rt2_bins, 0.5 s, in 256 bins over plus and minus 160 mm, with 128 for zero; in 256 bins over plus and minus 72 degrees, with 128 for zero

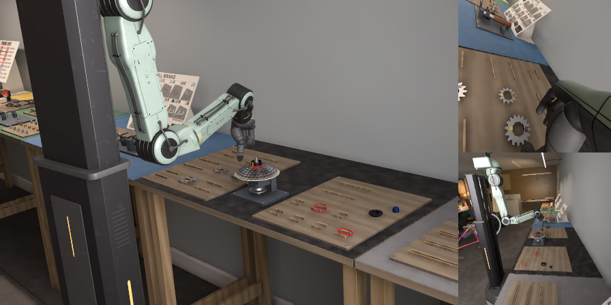R 551 64 85, -1 -1 -100, 80 60 -1, 39, tips 20 16 138, 20 96 140, 8 53 90, -13 48 80. Base. Camera -893 -1220 691, 70 65 -29, 66 -75 -8

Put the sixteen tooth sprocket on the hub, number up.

0 135 139 120 128 128 128 169 128 128 128 128 128 128 128 128 128 128 128 128 128 128 128
